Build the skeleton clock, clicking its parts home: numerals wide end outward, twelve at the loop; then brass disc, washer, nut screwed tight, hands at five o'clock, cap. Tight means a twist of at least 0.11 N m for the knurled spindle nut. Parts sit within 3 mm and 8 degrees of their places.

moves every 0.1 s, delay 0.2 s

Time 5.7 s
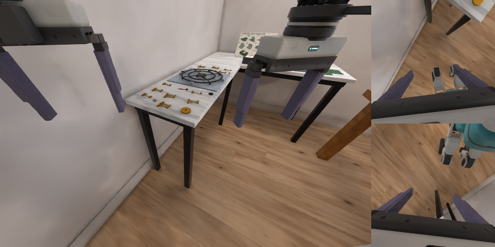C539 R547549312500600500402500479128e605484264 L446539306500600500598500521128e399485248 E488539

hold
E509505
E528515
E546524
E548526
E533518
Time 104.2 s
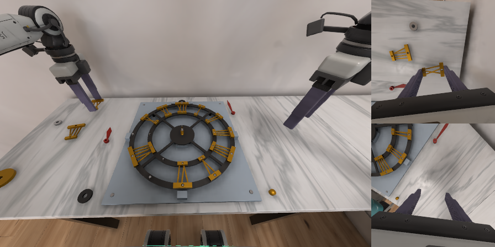C546 R579563314500600500586500552077e626521261 L408576352500600501472499596067e386519280 E500546

L545498469500468499500e497492494
L545500469500468499500e500492497
L545500470499468499500e504492501
L546501470499468499500e507491503
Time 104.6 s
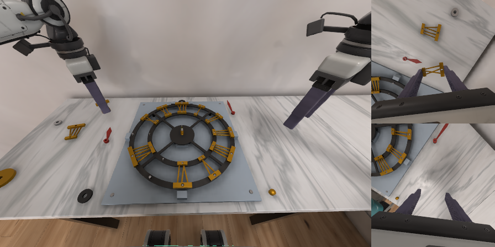C546 R579563314500600500586500552077e626521261 L427573339499600501431499572067e385516278 E500546

L545501470499468499500e510490505
L544501470500468499500
L543503471500469499500
L535508477499475499500
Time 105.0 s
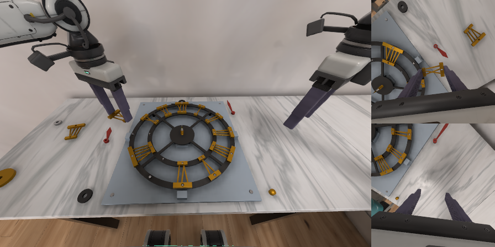C546 R579563314500600500586500552077e626521261 L447573326500600500405499532067e389511280 E500546

L525512484499482499500
L513511491500490500500
L505507497500497500500
hold
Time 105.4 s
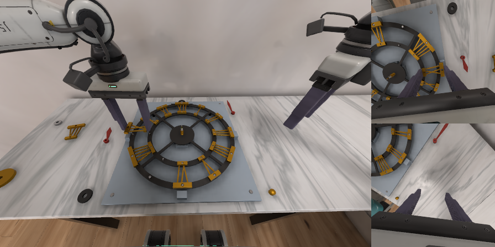C546 R579563314500600500586500552077e626521261 L460576317500600500400500500067e394510282 E500546

hold
hold
L499501500
L499502500
L500504500
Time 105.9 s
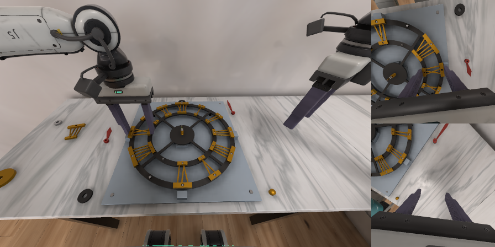C546 R579563314500600500586500552077e626521261 L462578316500600500400500498067e394510283 E500546

L500506500
L500507500
L500507500
hold
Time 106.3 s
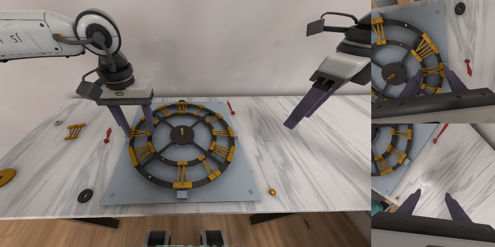C546 R579563314500600500586500552077e626521261 L461580316500600500400500498067e394511283 E500546

hold
L500507500
L500511500
L500514500
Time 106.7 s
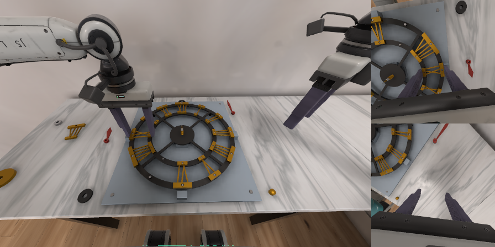C546 R579563314500600500586500552077e626521261 L462581316500600500400500498067e394512284 E500546

L500517500
hold
hold
hold
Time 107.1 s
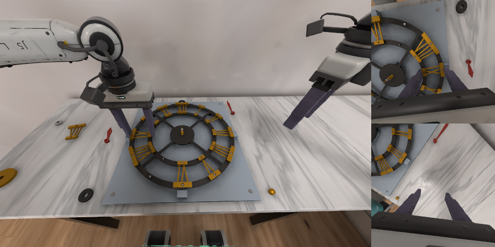C546 R579563314500600500586500552077e626521262 L461582317500600501400500498067e394512284 E500546

L500511500
L500506500
L500502500
L500499500
L500498500
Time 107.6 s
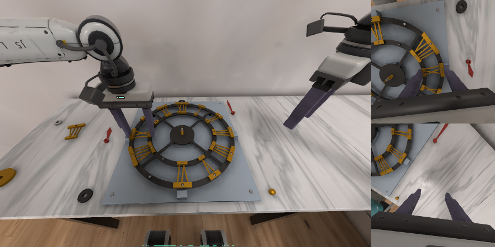C546 R579563314500600500586500552077e626521261 L461581316500600501400500498067e394512284 E500546

hold
hold
L500500500500500500500
hold
hold
hold
L500500500500500500510
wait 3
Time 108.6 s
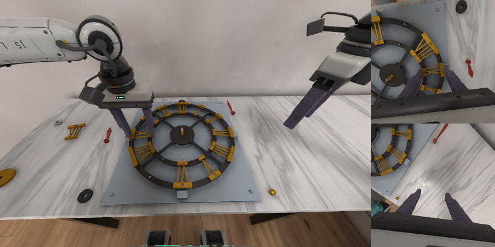C546 R579563314500600500586500552077e626521261 L461582316500600501400500498067e394512283 E500546

hold
hold
L499497500
L498490500499502500500
L491483501499506500505
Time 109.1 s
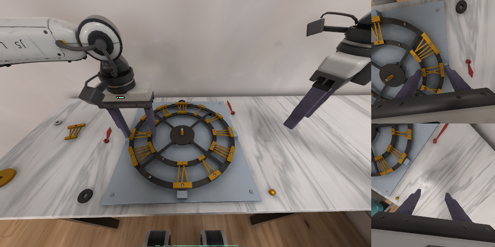C546 R579563314500600500586500552077e626521261 L461581316500600501400500498077e394511283 E500546

L477481503500513500500
L462485505500521500500
L451492507500528500500
L445498508500532500500
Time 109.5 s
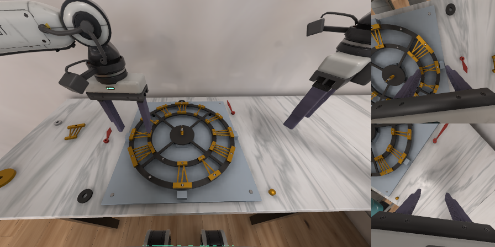C546 R579563314500600500586500552077e626521261 L454574317500600500401500513082e388512278 E500546

L443501507500533500500
L443501507500533501500e478512475
L443500508500534501500e482510477
L444500508500534501500e484510478
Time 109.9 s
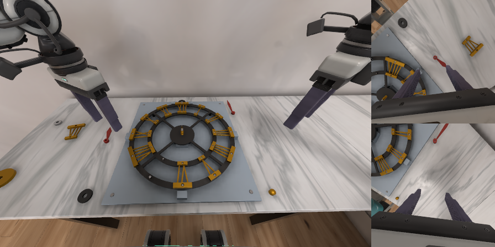C546 R579563314500600500586500552077e626521261 L430573320501600500418501557082e376519267 E500546

L444502507500533501500
L449507506500530501500
L460517506500524501500
L473522504500516501500
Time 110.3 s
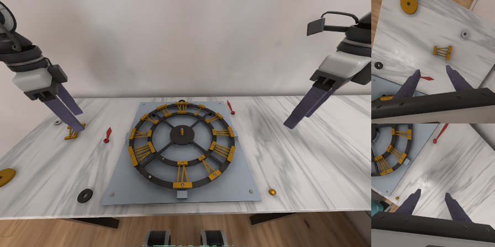C546 R579563314500600500586500552077e626521261 L405574324501600500455500589082e369523258 E500546

L487518502500508501500
L496511501
L500504501501501500500
hold
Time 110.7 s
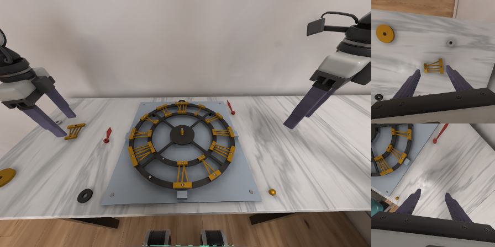C546 R579563314500600500586500552077e626521261 L395581325500600500475500597082e368527256 E500546

hold
hold
L500504500
L500508500
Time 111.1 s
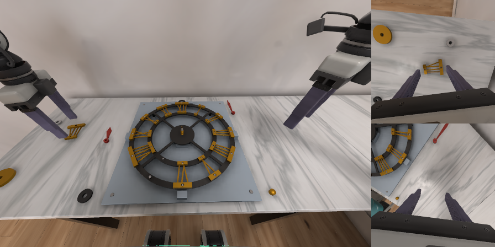C546 R579563314500600500586500552077e626521261 L395582325500600500475500597082e368527256 E500546

L500512500
L501513500
L500511500
L500507500
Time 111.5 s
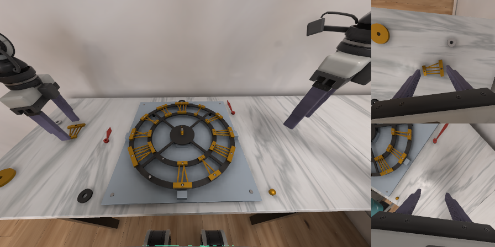C546 R579563314500600500586500552077e626521261 L395586325500600500475500597082e367528256 E500546

L500503500
hold
hold
L500500500500500500475
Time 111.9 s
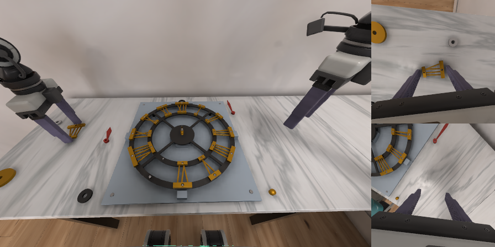C546 R579563314500600500586500552077e626521261 L395589325500600500475500597082e367529255 E500546

hold
hold
hold
hold
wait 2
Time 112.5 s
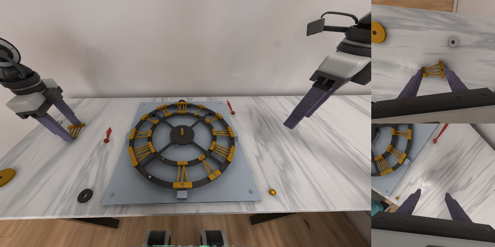C546 R579563314500600500586500552077e626521261 L395589325500600500475500597067e367529255 E500546

hold
L500494500
L502486499500498500500
L511472495500491500500
L522463490499483500500e504485504
L534470485499473500500
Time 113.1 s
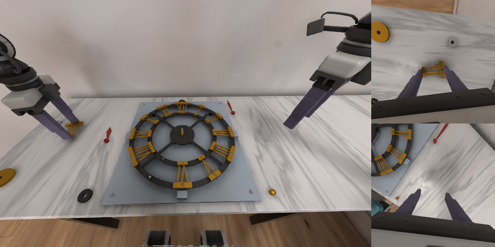C546 R579563314500600500586500552077e626521261 L397582324500600501469500595067e368527256 E500546

L543483481500466500500
L546493479500463500500
L547498479500461499500
L548501479499460499500e508489511
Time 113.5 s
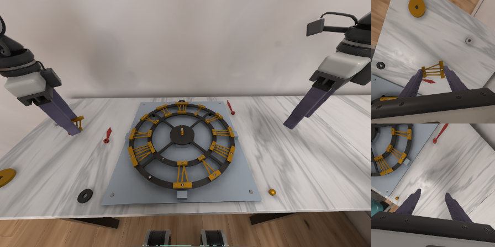C546 R579563314500600500586500552077e626521261 L414573316499600501429499570067e370522258 E500546

L548501479499461499500e512486515
L548500479500461499500e514485516
L548500478500461499500e517484518
L548500478500461499500e520482519
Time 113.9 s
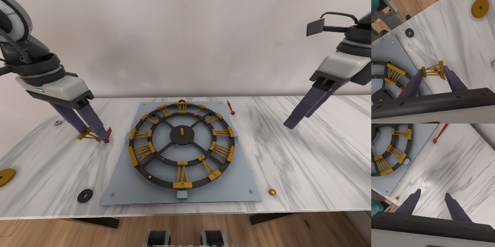C546 R579563314500600500586500552077e626521261 L435573307499600501402499518067e375516264 E500546

L548500479500461499500e524479520
L548500479500461499500e528477520
L548501479500461499500e532476520
L547504479499461499500e536477519
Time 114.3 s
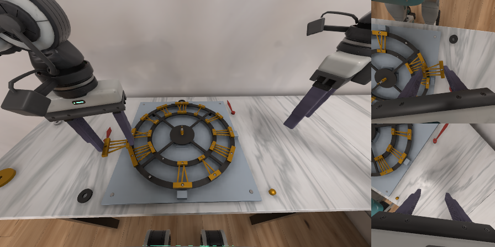C546 R579563314500600500586500552077e626521261 L457573297499600501409499459067e386507273 E500546

L545507480499462499500
L537510484500469499500
L527510489500478499500
L515507494500488499500
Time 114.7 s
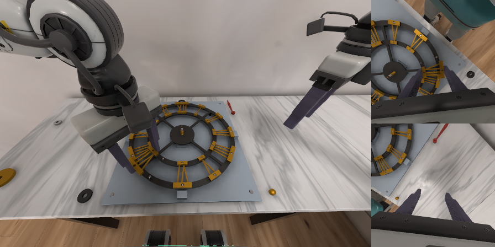C546 R579563314500600500586500552077e626521261 L474575289499600500439499421067e398499280 E500546

L506504498500495499500
hold
hold
hold
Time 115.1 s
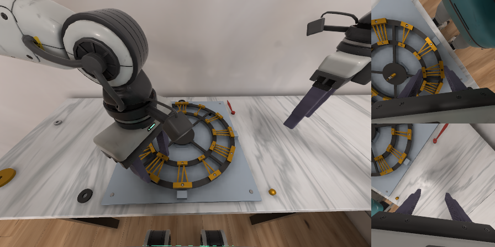C546 R579563314500600500586500552077e626521261 L479578287500600500453500412067e406496282 E500546

L500501501
L500502500
L500505500
L500507500
L500507500
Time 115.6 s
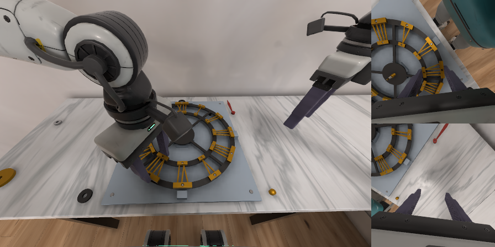C546 R579563314500600500586500552077e626521261 L479579287500600500453500412067e406497283 E500546

L500506500
hold
hold
L500507500
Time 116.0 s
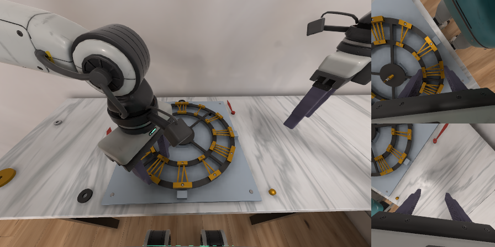C546 R579563314500600500586500552077e626521261 L479581287500600500453500412067e406497284 E500546

L500510500
L500513500
L500516500
hold
hold
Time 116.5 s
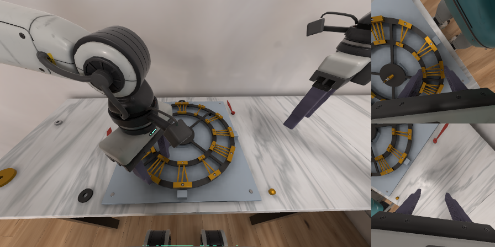C546 R579563314500600500586500552077e626521261 L479582287500600500453500412067e406498284 E500546

L500510500
L500505500
L500502500
L501499500
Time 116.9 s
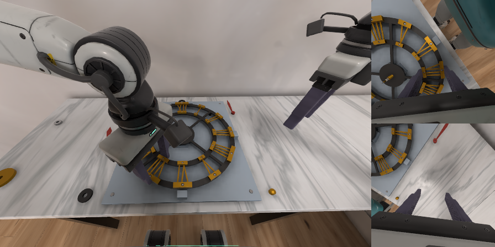C546 R579563314500600500586500552077e626521261 L479581287500600500453500412067e406497284 E500546

hold
L501498500
hold
hold
L500500500500500500500
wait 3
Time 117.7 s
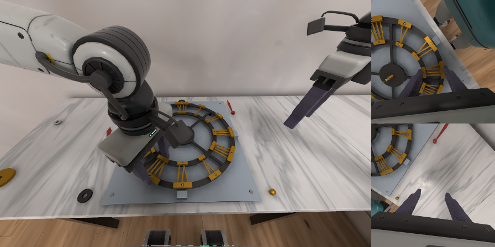C546 R579563314500600500586500552077e626521261 L479581287500600500453500412067e406497284 E500546

L500500500500500500510
hold
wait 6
L499497500
L498490500
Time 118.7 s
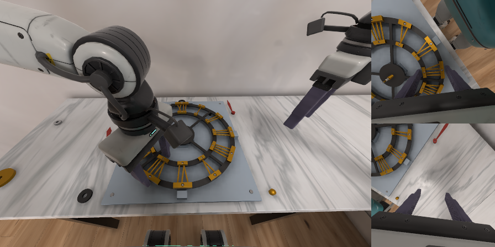C546 R579563314500600500586500552077e626521261 L479581287500600500453500412077e406497284 E500546

L491484500500500499493
L476481499
L461484499500499500500
L450491498500498501500
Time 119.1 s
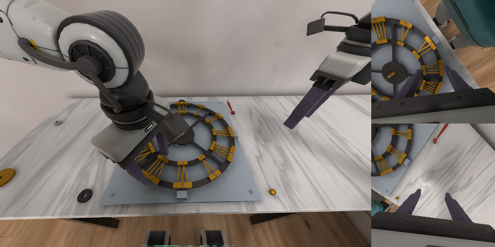C546 R579563314500600500586500552077e625521261 L476576287500600500453501412077e399497279 E500546

L443498497499498501500
L440501498499498501500
L440501497500498501500
L441500497500498501500
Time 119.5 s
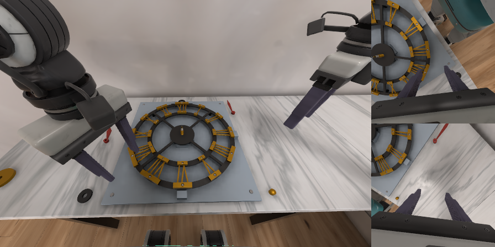C546 R579563314500600500586500552077e626521261 L454573286501600500455501411070e378507263 E500546

L441500498500498501500
L440501498500498502500
L440501498500498502500
L440500498500498502500
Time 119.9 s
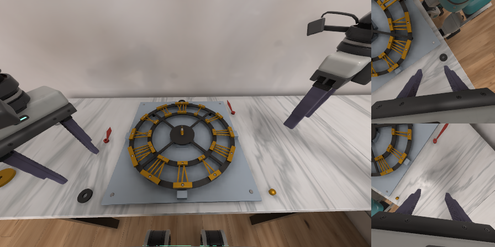C546 R579563314500600500586500552077e626521261 L428573285502600500458501409070e364524242 E500546

L445500498
L457501498499499501500
L467502499
L470502500500499502500
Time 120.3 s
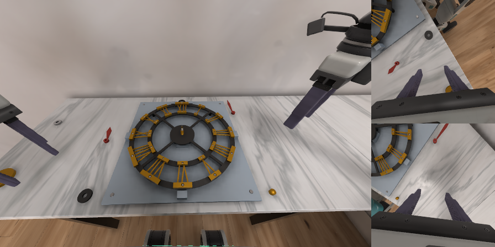C546 R579563314500600500586500552077e626521261 L406573284501600501460501408070e361535230 E500546

L467504500500498502500
Re500501500 L456509499500498501500e501509479
L450515498500498501500e502510476
L457517498
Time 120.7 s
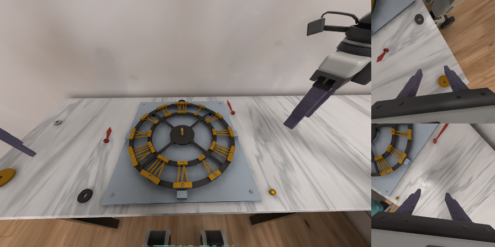C546 R579563314500600500586500552077e626521261 L389575284501600500462500408070e361541220 E500546

L470515499
L484510500
L495505500e500496494
L500501500500499500500e500496497
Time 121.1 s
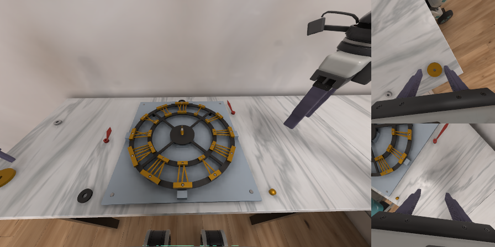C546 R579563314500600500586500552077e626521261 L372581282500600500463500407070e362544214 E500546

hold
L500500501
hold
hold
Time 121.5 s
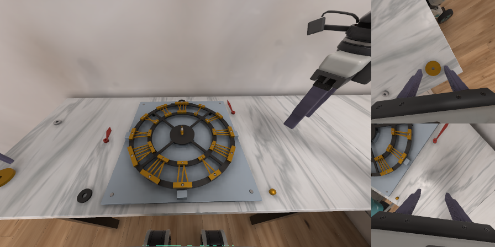C546 R579563314500600500586500552077e626521261 L372582283500600500464500407070e362542214 E500546

L500503500
L499507500
L499512500
L500514500
L500511499
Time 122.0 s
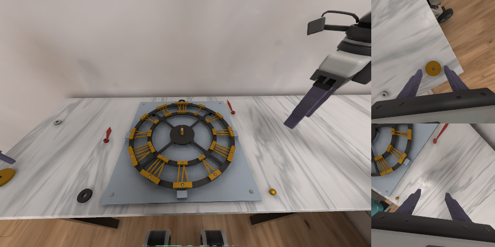C546 R579563314500600500586500552077e626521261 L371584283500600500464500407070e362543213 E500546

L500507500
hold
hold
hold
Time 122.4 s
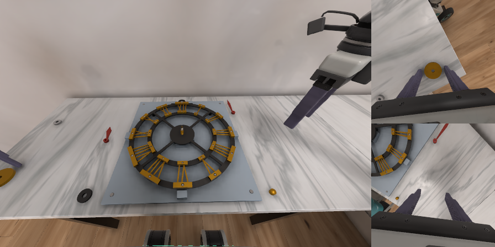C546 R579563314500600500586500552077e626521261 L371588283500600500464500407070e362543212 E500546

L500500500500500500470
hold
hold
hold
hold
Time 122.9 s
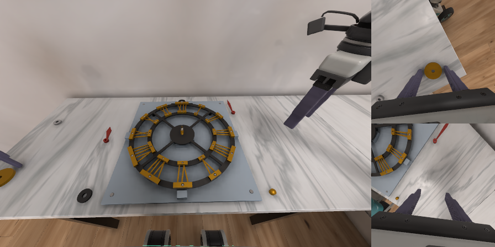C546 R579563314500600500586500552077e626521261 L371588283500600500464500407051e362543212 E500546

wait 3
L501495501
L503488504
L510474515
L519461526
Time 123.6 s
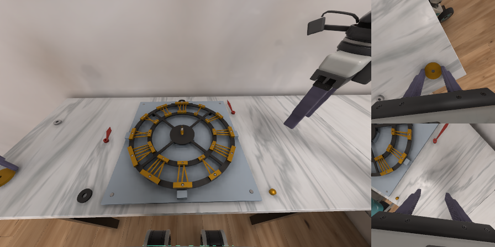C546 R579563314500600500586500552077e626521261 L372587283500600500464500407051e362542213 E500546

L527459534
L532464538500501500500
L537473540
L541482539e511475547
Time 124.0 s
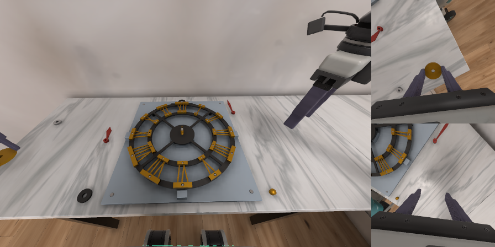C546 R579563314500600500586500552077e626521261 L381571295500600499464499407051e361534233 E500546

L546490537
L549495534501501500500
L552499527501501500500
L554500520
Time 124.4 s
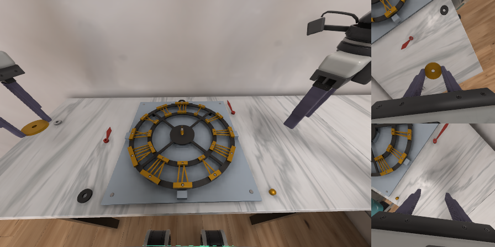C546 R579563314500600500586500552077e626521261 L400564312500600499463499407051e368524254 E500546

L555500513
L555500509500501499500e522488529
L554500505e524487527
L554500502
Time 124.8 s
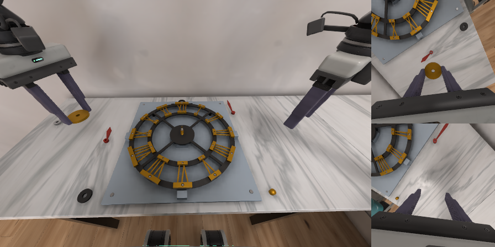C546 R579563314500600500586500552077e626521261 L424564320499600500462499407051e377518270 E500546

L555500499501501499500
L555500497
L554500496
L554500496
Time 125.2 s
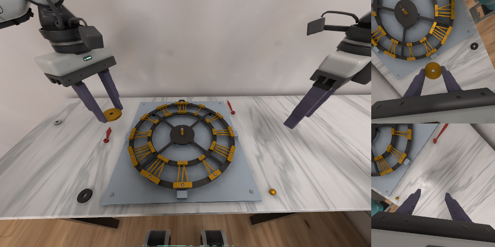C546 R579563314500600500586500552077e626521261 L449564320500600500461500408051e390514281 E500546

L555501496500501499500
L554503495
L553506496
L551508496e542494514
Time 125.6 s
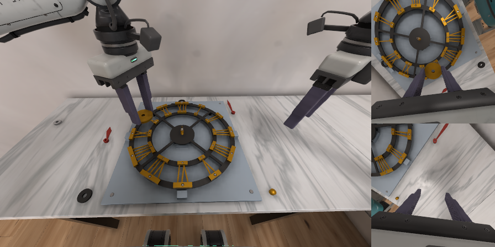C546 R579563314500600500586500552077e626521261 L473564319500600500460500408051e407510291 E500546

L541509497500501500500
L529507498
L515505500
L505503501
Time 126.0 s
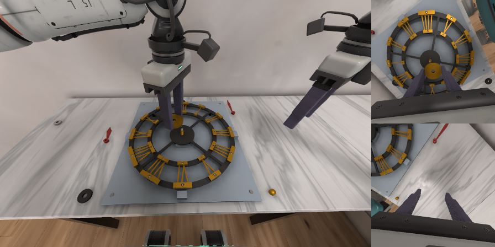C546 R579563314500600500586500552077e625521261 L492567317499600500460500409051e421509295 E500546

hold
hold
hold
hold
